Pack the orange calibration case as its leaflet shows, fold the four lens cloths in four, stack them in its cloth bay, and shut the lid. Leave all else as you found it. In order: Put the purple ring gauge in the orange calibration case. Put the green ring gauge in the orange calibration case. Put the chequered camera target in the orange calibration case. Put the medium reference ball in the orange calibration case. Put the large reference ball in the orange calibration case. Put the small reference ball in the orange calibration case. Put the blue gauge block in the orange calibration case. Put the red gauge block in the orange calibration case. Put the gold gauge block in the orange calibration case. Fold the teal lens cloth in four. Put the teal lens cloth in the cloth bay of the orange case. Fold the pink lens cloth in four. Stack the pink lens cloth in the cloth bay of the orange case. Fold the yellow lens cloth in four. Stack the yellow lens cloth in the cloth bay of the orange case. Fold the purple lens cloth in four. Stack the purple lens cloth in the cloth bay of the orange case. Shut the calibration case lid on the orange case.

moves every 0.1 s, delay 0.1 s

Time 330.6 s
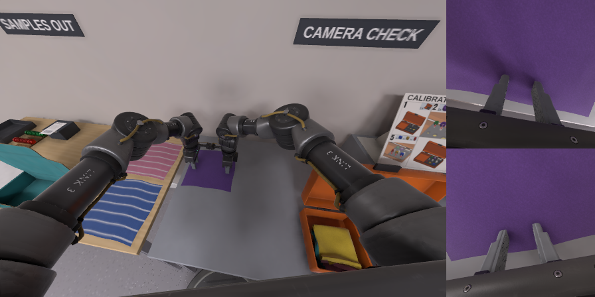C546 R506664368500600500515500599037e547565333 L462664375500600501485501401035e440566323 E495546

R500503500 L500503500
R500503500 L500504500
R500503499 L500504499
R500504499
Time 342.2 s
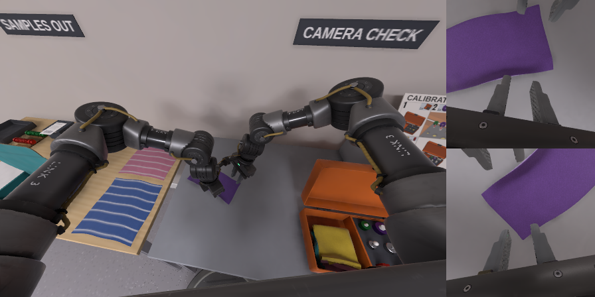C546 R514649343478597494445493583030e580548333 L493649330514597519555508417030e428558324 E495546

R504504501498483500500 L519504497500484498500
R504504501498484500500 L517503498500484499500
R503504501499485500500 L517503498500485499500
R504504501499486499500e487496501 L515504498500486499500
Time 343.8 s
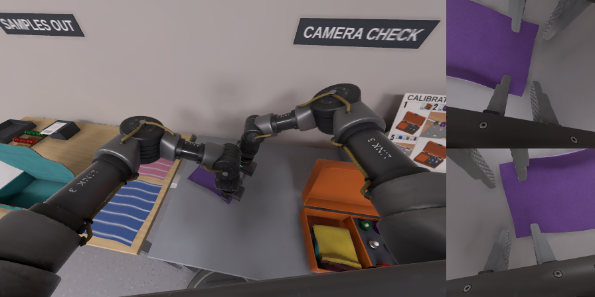C546 R517658345485597481413496549030e573553334 L508658328508597524587505451030e447568322 E495546

R499514500 L500514500
R500511500 L500511500
R500508500 L501507500
L500504500
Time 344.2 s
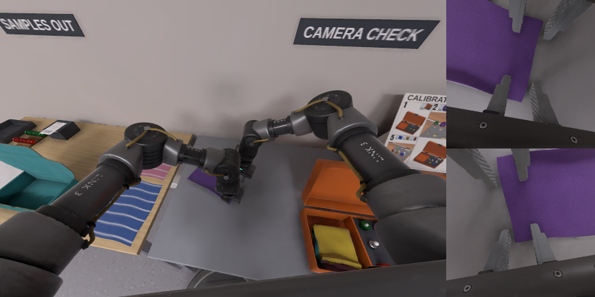C546 R517664345485597481412496548030e571558334 L508664328508597524588505452030e448572321 E495546

hold
hold
hold
R500501500
R500502499 L500501500
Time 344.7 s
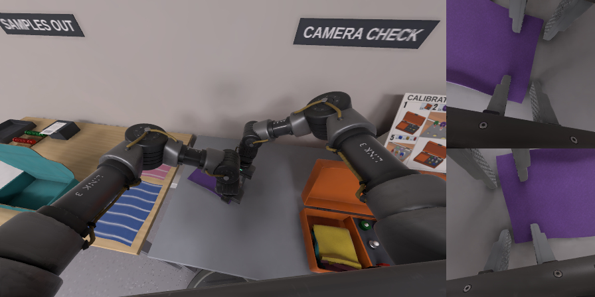C546 R517664345485597481412496548030e571558334 L508664328508597524588505452030e448573321 E495546

R500503499 L500502500
R500503499 L500503500
R500503499 L500503500
L501503501
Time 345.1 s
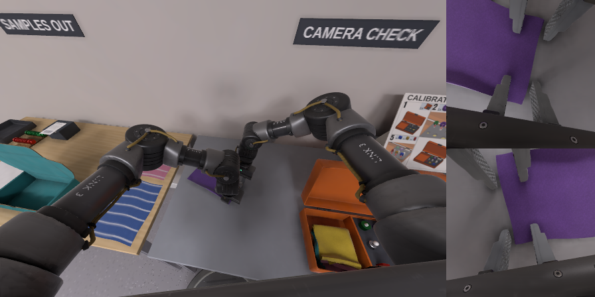C546 R517665345485597481412496548030e571559334 L508665328508597524588505452030e448573321 E495546

hold
hold
R499503499499500500497 L500503501500500500497
R499503500 L499502501500500501500
R498503500500500501493 L498502502500500501494
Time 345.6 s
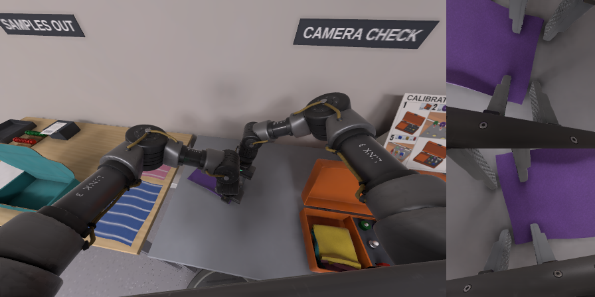C546 R517665345485597481412496548030e571559335 L508665329508597524588505452029e448574321 E495546

R498503501
R498503501500500501496 L496502503501500501495
R497503501 L496502503
R497502501500500501496 L496503503501500501496
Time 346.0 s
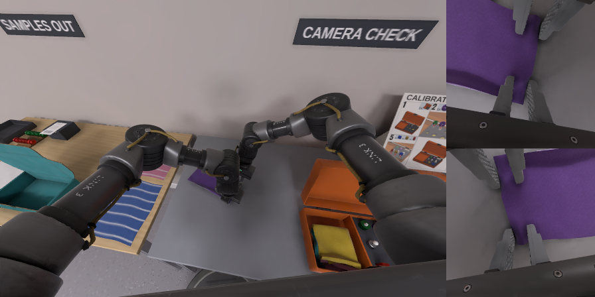C546 R516665346484597481412494548020e571559335 L508665329507597524588505452020e447573321 E495546

R496502502 L496503503
R497503502500500501497 L496502503501500502495
R497503502 L495502503
R497502502500500500495 L496502503500500501495
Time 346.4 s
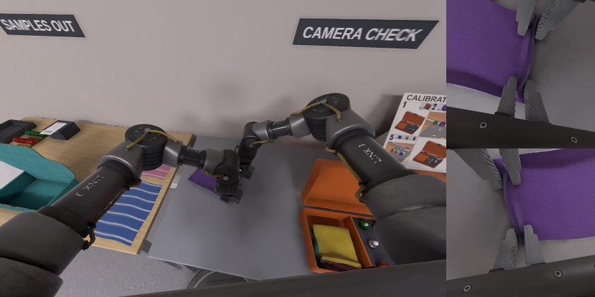C546 R515665346483597482412493548012e571559335 L507665329506597525587507452012e448573321 E495546

R496502502 L495503504
R496503502500500500497 L496503503500500500497
L497502502
hold
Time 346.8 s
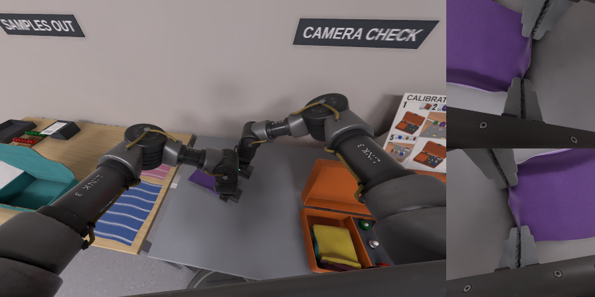C546 R514665347483597482412493547004e570559335 L506665330506597525587507452003e447573321 E495546

hold
L498503501500500500497
hold
hold
L499503501
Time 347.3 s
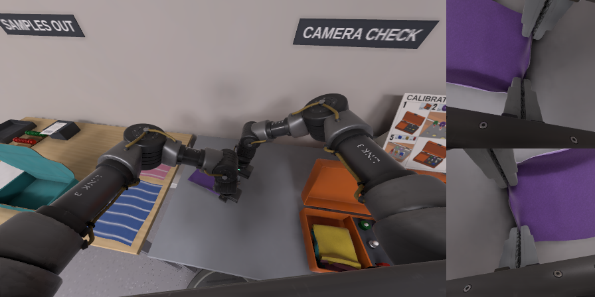C546 R514665347482597482412493547004e570559335 L505665330506597525587507452002e447573322 E495546

hold
R499501501 L499502501
R497497502 L496497502
R494491503500501500500 L493491504
R491484505 L490484505500501500500
R490479504500502500500 L489480505
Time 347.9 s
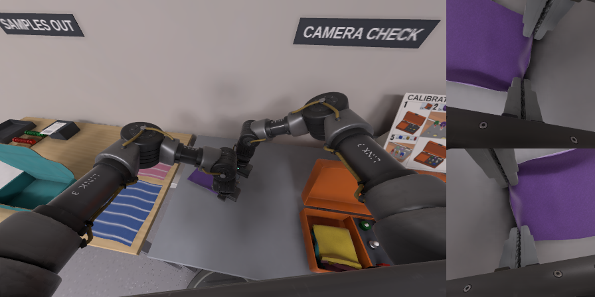C546 R513663347482597482413493548004e569558334 L504663331506597525587507452002e445572321 E495546

R490476504500502500500 L489476504500502500500
R489473504500503500500 L488474505500503500500
R489471504500503500500 L488472506500504501500e487472504
R489470504500504500500 L487470505499504501500e490463503
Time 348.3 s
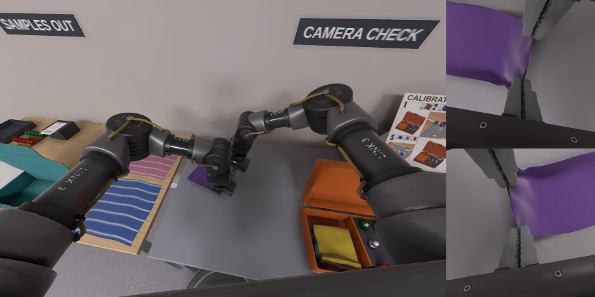C546 R509653349482597483414493551004e568553335 L499653333507597525586507449002e440566323 E495546

R490468503500504500500 L488468504499504500500e488461502
R492467502500504500500 L489466503500504500500
R493465500500504500500 L491465502500504500500
R496464499500505500500 L493464501500504500500
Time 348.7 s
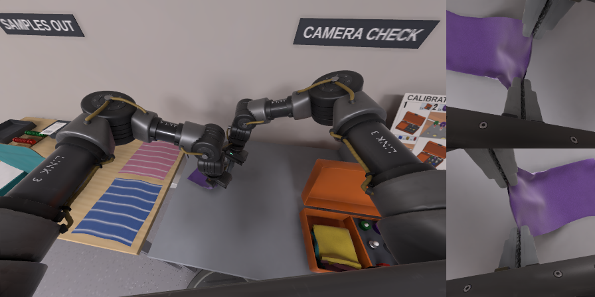C546 R505641350481597484417493555004e567545334 L495641335508597525583508444002e435552324 E495546

R498463498499505500500 L496464500500505500500e494461496
R502463496499505500500e508474495 L499463498500505500500e498456494
R504463493500504500500 L502463495499505500500
R507463492500505500500 L504462493499505500500
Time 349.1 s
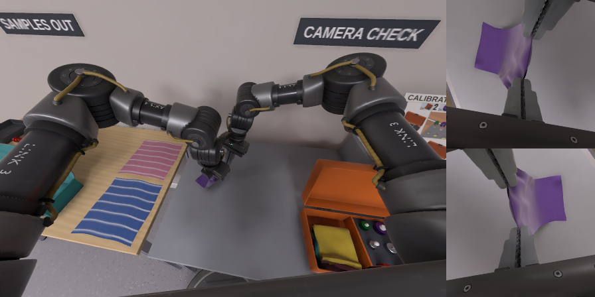C546 R505626349480597485421493561004e570536333 L494626334509597524579508439002e432538322 E495546

R510463490500505500500 L507463492500505500500
R512464490499505500500 L510464492500505500500
R515465488499504499500 L513465490500505501500e509469491
R516466487499504500500 L514466489500505501500e512461487
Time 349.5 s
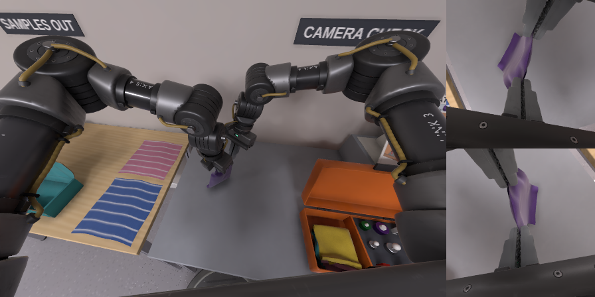C546 R509612345479597486425493566004e577527330 L497612331511597523575507434002e432527320 E495546

R517466486500504500500 L516467488500504500500e513462486
R518468486500504500500 L516468487500504500500
R518470486500503500500 L516470487499503500500
R517473487499503499500 L515473489499503500500
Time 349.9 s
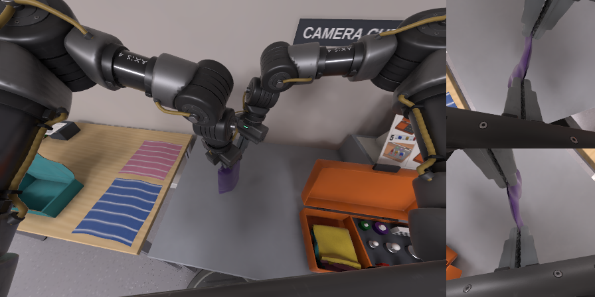C546 R515600340478597488429493570004e586519326 L502600327512597523571508430002e436514315 E495546

R516475488500503500500 L515476490500503500500
R515478489 L514478490
R513481490500501500500e514487488 L513480490
R510484492e510488489 L511484492500501500500
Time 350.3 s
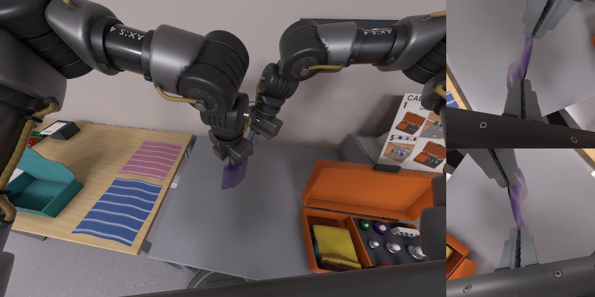C546 R522590335477597489431492572004e594514320 L508590322512597522569508428002e440507312 E495546

R506491495 L506491495
R502496498
hold
L499500501
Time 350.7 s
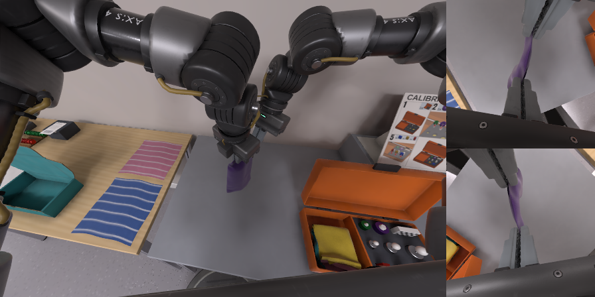C546 R524586334478597488431493572004e597510318 L510587321513597522568508427002e443504310 E495546

R500500500500501500500
hold
hold
hold
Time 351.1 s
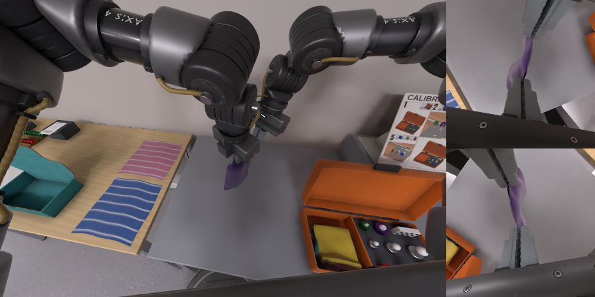C546 R524586334478597488432493573004e597510317 L510587321513597522568508427002e442504310 E495546

hold
hold
hold
hold
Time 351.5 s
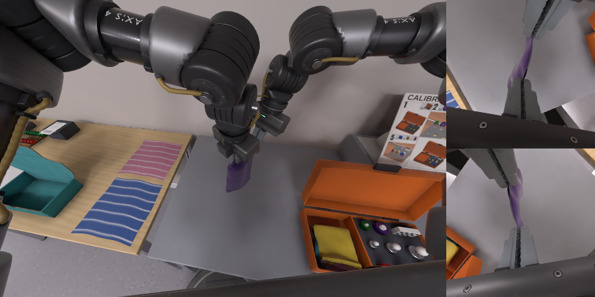C546 R524586334478597488432493573004e597510317 L510587321513597522568508427002e443504310 E495546

hold
hold
hold
hold
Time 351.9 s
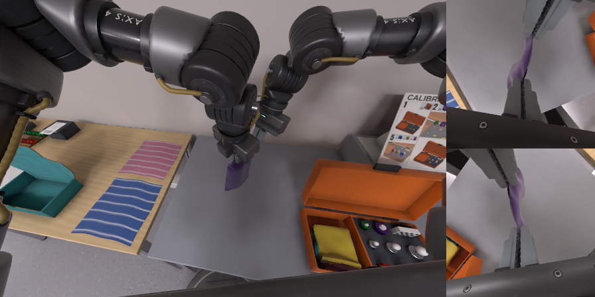C546 R524586334478597488432493573004e597510317 L510587321513597522568508427002e442504310 E495546

hold
hold
hold
hold
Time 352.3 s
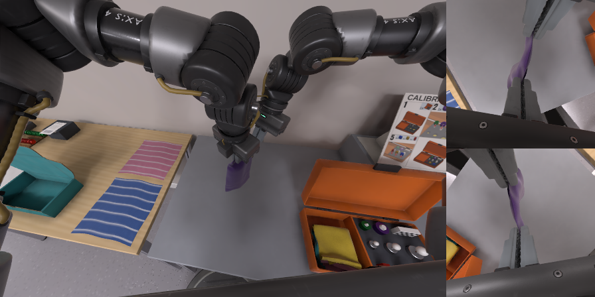C546 R524586334478597488432493573004e597510317 L510587321513597522568508427002e442504310 E495546

hold
B500500499
B500500492
B500500478
B500500462
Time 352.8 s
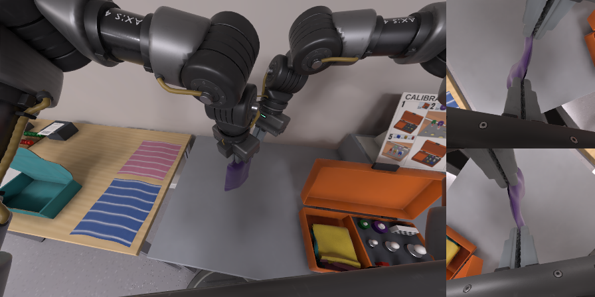C546 R524586334478597488432493573004e598510317 L510587321513597522568508427002e443504310 E495546

R503500500 L503500499 B500500449
B500500438
R503500499 B500500431
B500500426
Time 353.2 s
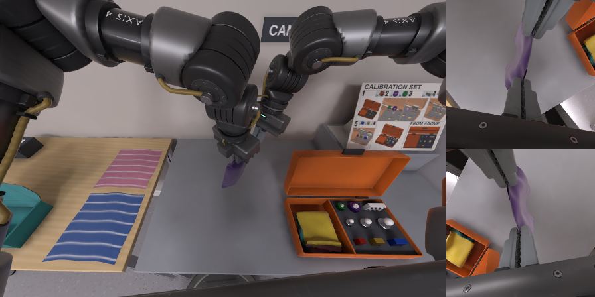C546 R524587334478597488432493573004e594510320 L510587321513597522568508427002e440504308 E495546

L500499499 B500500427
B500500431
B500500439
L499500500 B500500450
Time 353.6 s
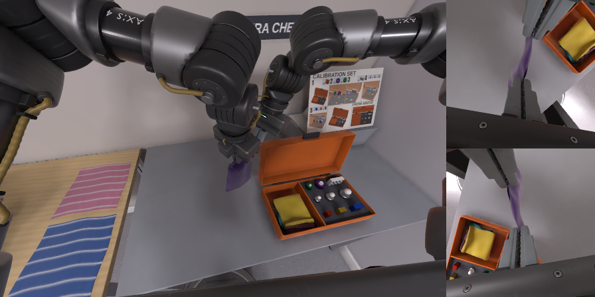C546 R524587334477597488432493573004e595510319 L511587321513597522568508428002e441504308 E495546

B500500464
B500500480
R497500500 L497500500
R496500500 L497500500 B500500499
